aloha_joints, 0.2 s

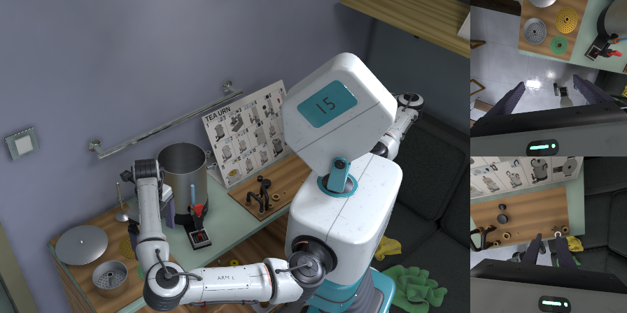R joints 86 99 -90 110 -90 87 -131, 319 -510 152, -1 0 -100, -61 -79 0, 37. L joints 104 46 -87 94 -79 102 -130, 478 240 291, 0 0 -100, 0 -100 0, 128. Torso joints 364. Base. Camera -160 923 1384, 37 -66 -65, -86 -51 1
[1.811, 0.803, -1.522, 1.644, -1.385, 1.776, -2.277, 1.00, 1.501, 1.719, -1.565, 1.921, -1.579, 1.514, -2.287, 0.29, 0.364, 0.000, 0.000, 0.000]

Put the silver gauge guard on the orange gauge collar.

[1.810, 0.803, -1.524, 1.644, -1.386, 1.774, -2.278, 1.00, 1.543, 1.773, -1.695, 1.900, -1.619, 1.430, -2.366, 0.29, 0.365, 0.000, 0.000, 0.000]
